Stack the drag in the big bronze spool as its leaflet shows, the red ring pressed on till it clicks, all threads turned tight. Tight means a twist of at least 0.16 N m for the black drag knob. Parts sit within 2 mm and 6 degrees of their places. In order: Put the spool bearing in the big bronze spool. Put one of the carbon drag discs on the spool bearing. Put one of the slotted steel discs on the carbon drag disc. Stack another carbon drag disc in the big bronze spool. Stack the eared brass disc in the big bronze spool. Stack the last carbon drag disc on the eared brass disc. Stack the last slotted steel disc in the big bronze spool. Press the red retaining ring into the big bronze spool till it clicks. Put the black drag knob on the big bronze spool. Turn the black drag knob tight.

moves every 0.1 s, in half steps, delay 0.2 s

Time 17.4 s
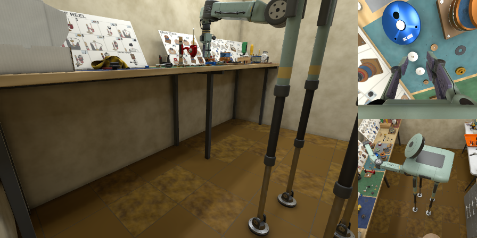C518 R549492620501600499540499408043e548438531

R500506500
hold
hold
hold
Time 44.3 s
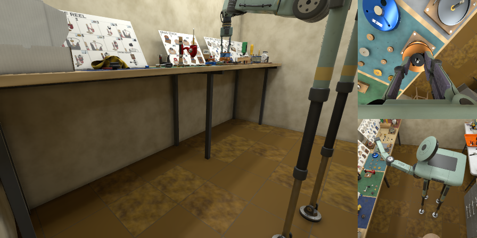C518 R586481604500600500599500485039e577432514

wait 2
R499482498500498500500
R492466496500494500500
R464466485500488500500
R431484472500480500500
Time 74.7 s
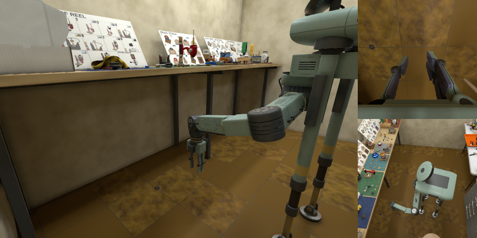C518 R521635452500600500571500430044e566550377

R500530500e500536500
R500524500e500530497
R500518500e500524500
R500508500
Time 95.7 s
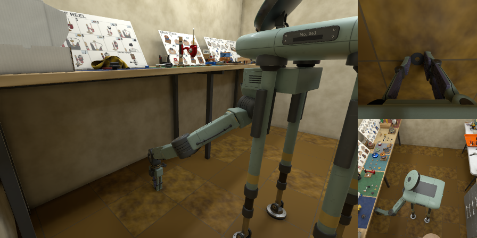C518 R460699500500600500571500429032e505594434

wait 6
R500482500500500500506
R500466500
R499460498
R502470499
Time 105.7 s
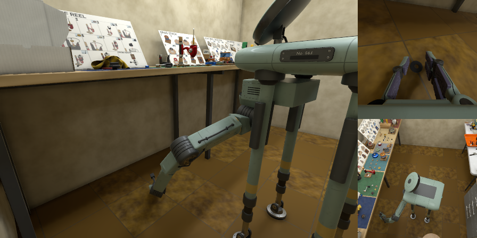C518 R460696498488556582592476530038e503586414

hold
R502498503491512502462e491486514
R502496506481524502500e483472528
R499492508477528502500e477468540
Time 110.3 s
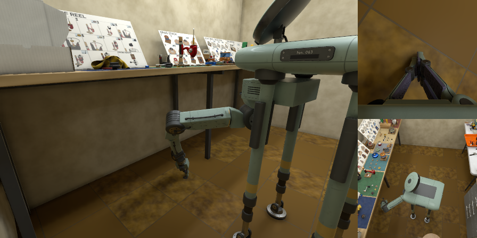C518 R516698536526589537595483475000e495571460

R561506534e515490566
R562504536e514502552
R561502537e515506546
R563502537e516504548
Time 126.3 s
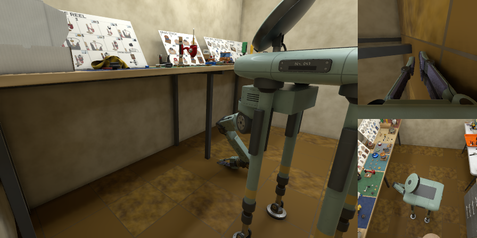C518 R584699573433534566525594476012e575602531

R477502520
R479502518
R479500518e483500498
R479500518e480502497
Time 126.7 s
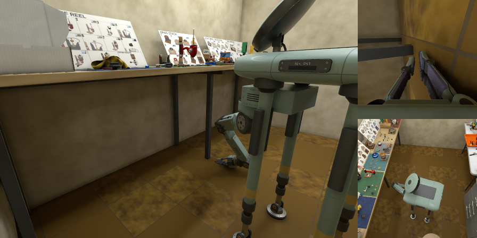C518 R580699577433534566524594476011e573601531

R479502518e482502496
R479502518e486500498
R479500518e486498498
R479502518e486500498
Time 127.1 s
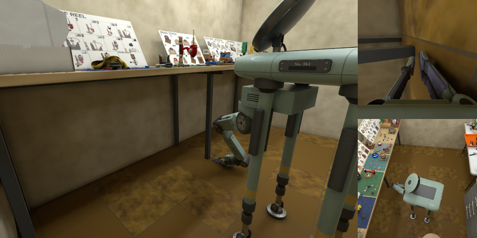C518 R576699580433534565525594476011e569601531

R482502516
R488502511
R492500506
hold
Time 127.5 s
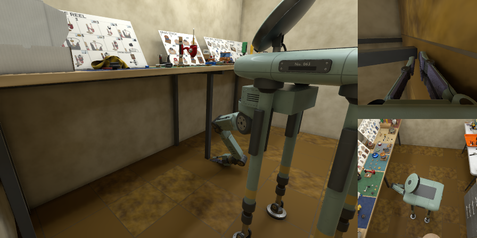C518 R572699584433534566525594476011e567601531

hold
R500502500
hold
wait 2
R498502501
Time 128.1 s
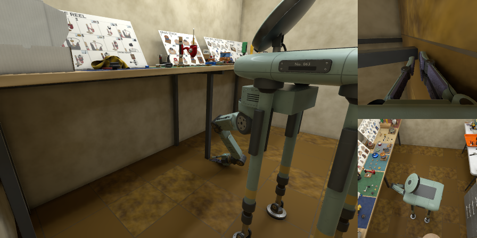C518 R572699584433534566525594476011e567601531

R497502502
R495502504
R494502505
R495502506
R495502506
R494502505
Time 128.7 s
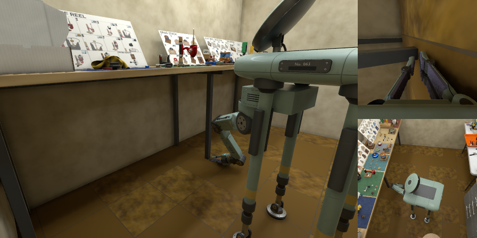C518 R571699585433534566525594476011e567601531

R494502505
R492502506
R494502505
hold
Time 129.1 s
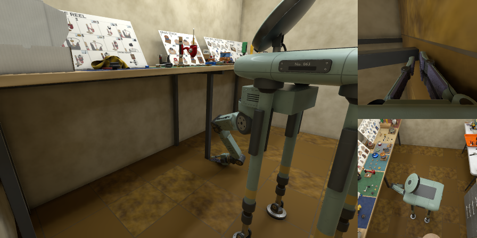C518 R570699586433534566525594476011e566601530

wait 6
R495500504
R497498502
hold
R497496502
hold
R497494502
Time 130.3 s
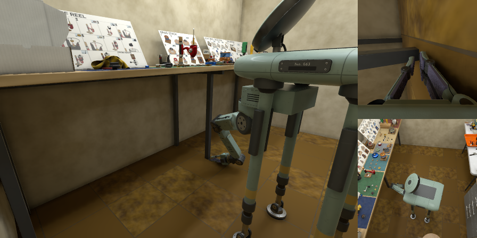C518 R570698586433535565525594476012e566600531

R497494502
R497492502
R497494502
R497494502
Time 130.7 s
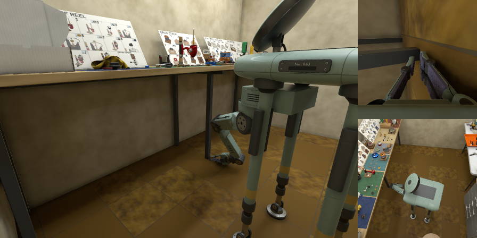C518 R570698586433535565525594476012e566599531

R497494502
R498494504
R498494504
R498494504
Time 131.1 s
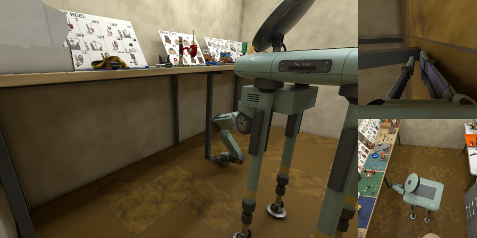C518 R570697586433535565525594476012e565599531

hold
hold
hold
hold
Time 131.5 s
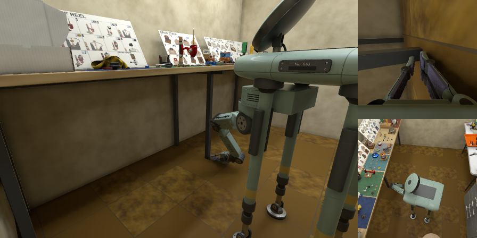C518 R570696586433535565525594476012e565598531

hold
hold
hold
R498500501
hold
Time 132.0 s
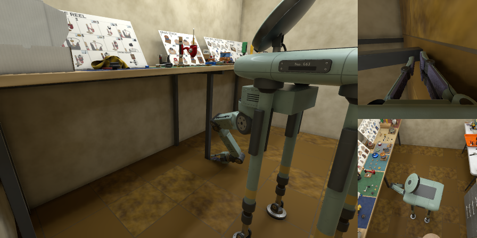C518 R570696586433534565525594476012e565598531

R498500501
R497500502
hold
hold
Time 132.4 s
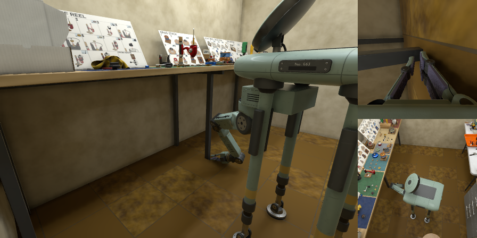C518 R569696586433534565525594476012e565598531

hold
hold
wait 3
R505500494
R510500487
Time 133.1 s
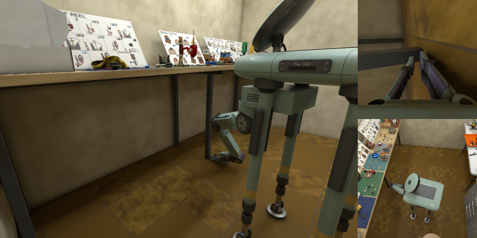C518 R569696587433534566525594476012e565598531

R513506488
R508510491
R504514495
R500514500
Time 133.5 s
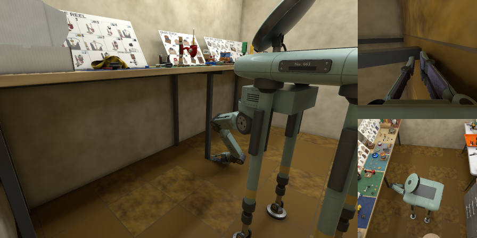C518 R571697584433534566525594476012e566599531

R498512501
R497506502
R495502504
R494502505
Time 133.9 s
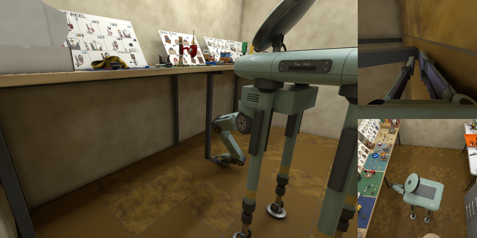C518 R571699584433534566524594476011e567601530

R492502506
R492502506
R492502506
hold
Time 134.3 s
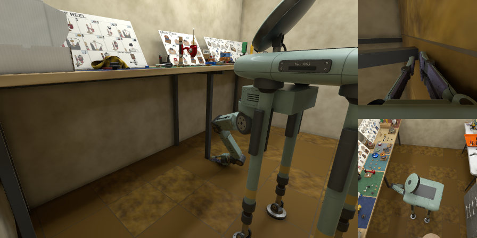C518 R570699585433534566525594476011e566601530

R495502504
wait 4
R497500502
R497498502
R497496502
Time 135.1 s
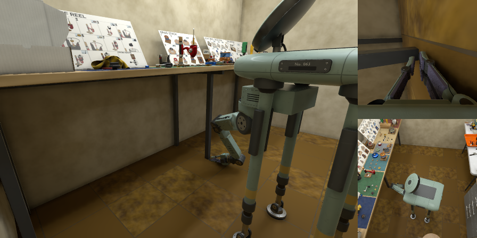C518 R570699585433534566525594476011e566601530

hold
R497496502
hold
hold
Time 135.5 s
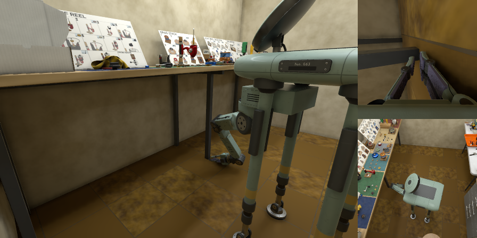C518 R570698586433534565525594476012e566600531

hold
R505500494
R510500490
R510502490
R505506496
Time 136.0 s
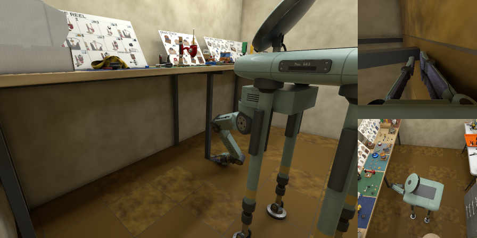C518 R571698585433534566525594476012e566600531

R500506500
R497504502
R494502505
R492502506
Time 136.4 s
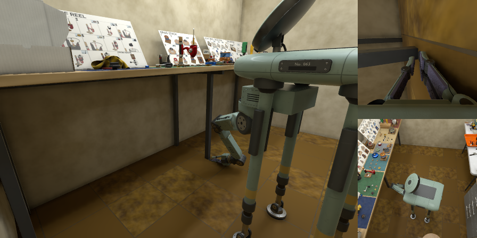C518 R571699584433534566525594476011e567601530

R492502506
R494502505
R494502505
R494502505
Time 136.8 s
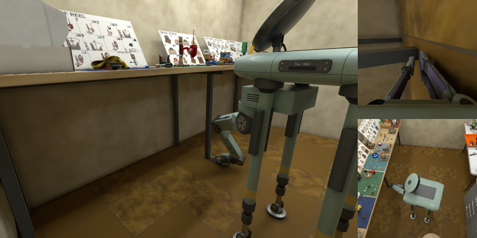C518 R570699585433534566525594476011e566601530

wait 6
R495500504
hold
hold
hold
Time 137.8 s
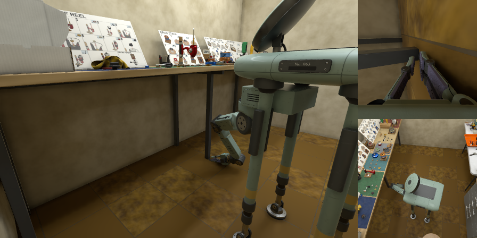C518 R570699586433535566525594476012e566601530

hold
hold
hold
hold
hold
R495498504
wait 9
R497498502
hold
hold
R497500502
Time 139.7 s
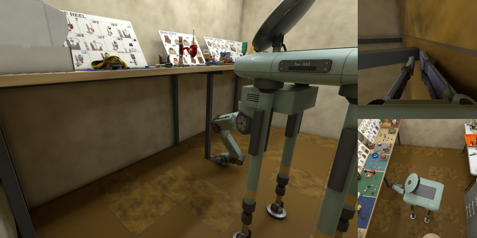C518 R570698586433535565525594476012e566600531

hold
hold
hold
R506498495
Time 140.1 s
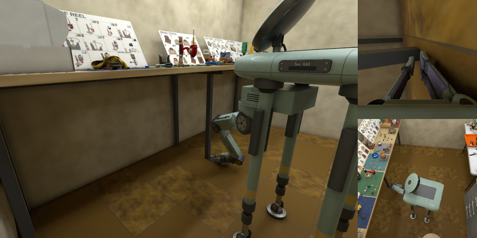C518 R569698586433534566525594476012e566600531

R513498490
R511502492
R506506495
R502506499
R498502501
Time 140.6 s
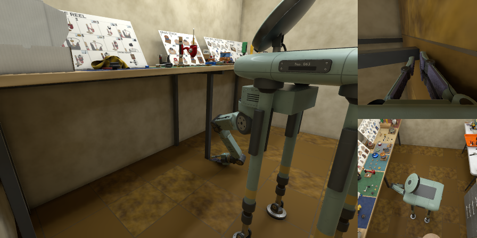C518 R571698585433534566525594476012e567601531

R495502504
R494502505
R495502506
R494502505
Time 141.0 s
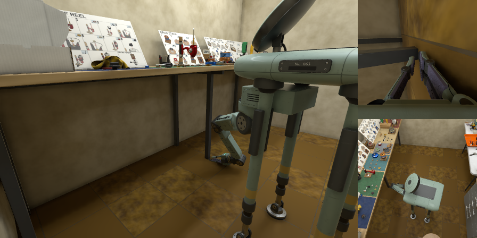C518 R571699585433534566525594476011e567601530

R494502505
R494502505
hold
hold
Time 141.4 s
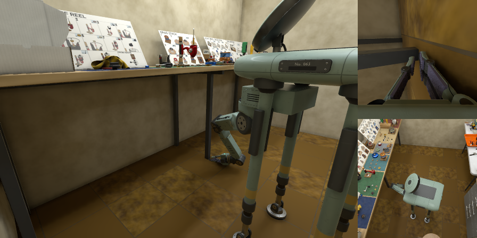C518 R570699586433534566525594476011e566601530

hold
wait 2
R495496504
R495490504
R494484505502498503500
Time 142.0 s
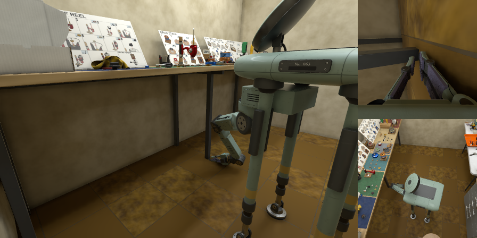C518 R570698586433535566525594476012e566600531

R492480506508498507500e495504496
R492478509510500510500e499510496
R490482507511500512500e501514494
R490484510512500513500e506516495
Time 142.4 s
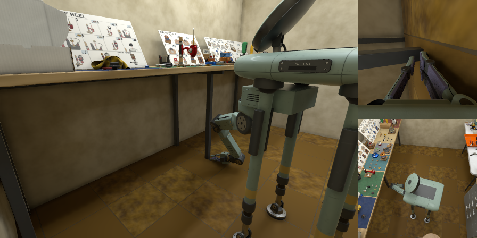C518 R569695587431530566522596480012e565600530

R490490510511500512500e505520494
R492492509510502510500e504516495
R494496505506500508500e504514495
R495498504
